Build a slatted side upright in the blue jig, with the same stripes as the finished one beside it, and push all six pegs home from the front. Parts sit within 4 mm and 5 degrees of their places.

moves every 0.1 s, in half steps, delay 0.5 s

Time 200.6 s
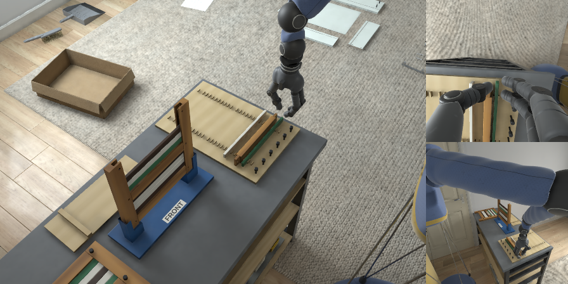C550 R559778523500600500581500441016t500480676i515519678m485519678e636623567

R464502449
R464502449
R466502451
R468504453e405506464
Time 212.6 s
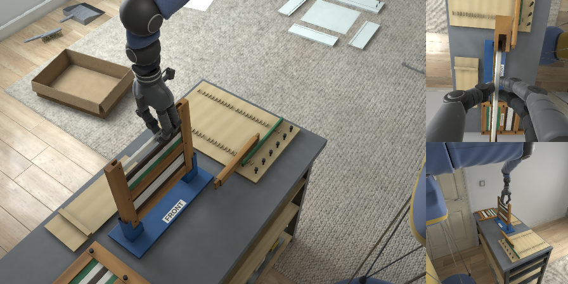C550 R463717441503600496580495441003t500486676i515511678m485511678e548588512

Rt500498500i500502500m500502500
Rt500497500i500503500m500503500
Rt500496500i500504500m500504500
Rt500494500i500506500m500506500
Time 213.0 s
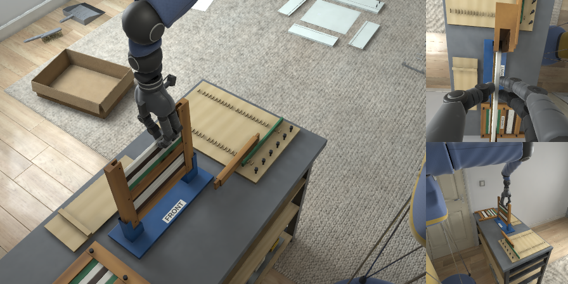C550 R463721441502600496580496441003t500486676i515512678m485512678e548591511

R504500502t500497500
R504486502i500503500
R506466500
R529466481502500500500
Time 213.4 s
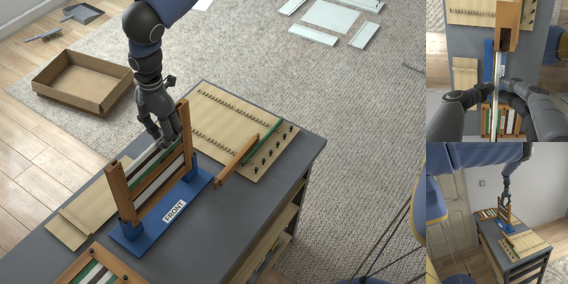C550 R463721441502600496580496441009t500483676i515514678m485514678e548591511

R556478458504500502500
R574488447504500502500
R584492447504500502500e462492443
R591498475e472490457
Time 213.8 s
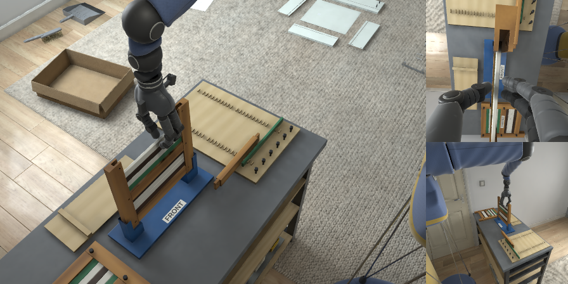C550 R463719441502600496580496441018t500479676i515519678m485520678e548590511

R593502515502498500500e489496484
R586506555e502502502
R573510581e510504512
R567514591e515502519
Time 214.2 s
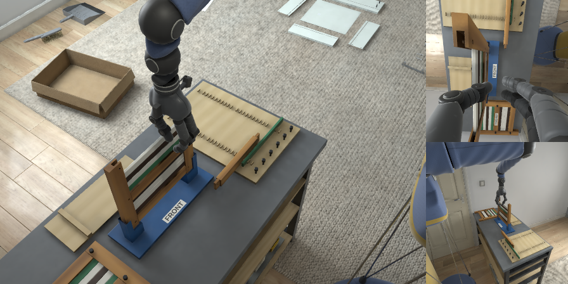C550 R476714431500600499580499440018t500479676i515520678m485520678e550586513

R565518590t500501500i500498500m500498500e515502517
R563526586t500502499i500498499m500497499e513506515
R559534582t500501500i500499500m500498500e506512506
R555548578e502522504
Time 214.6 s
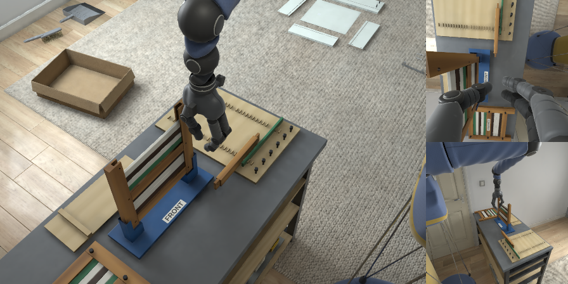C550 R495714436499600500581501441018t500479676i515520678m485520678e557584522

R555560574e500530504
R549570570e492536498
R548576566e486536493
R544580560
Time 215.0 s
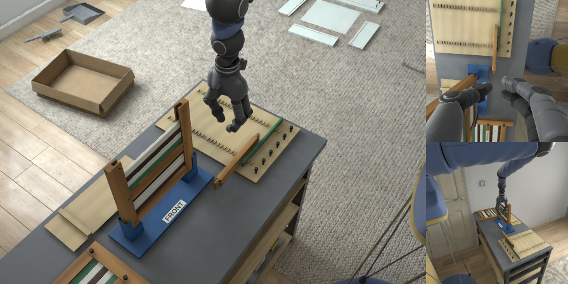C550 R509718455499600500581500441015t500480676i515518678m485518678e573586538

R544580560
R544580558
R546582560
R546582560
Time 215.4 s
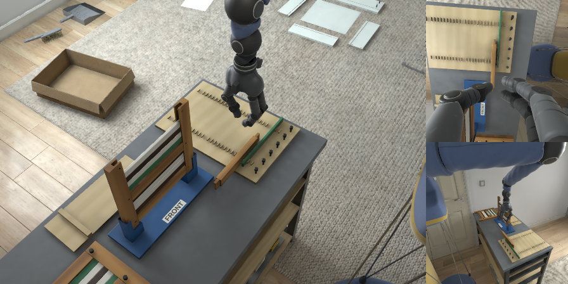C550 R521732471500600500581500441015t500480676i515519678m485518678e586593548

R544580558e504560498
R540574554e506560498
R538568549
R529550537
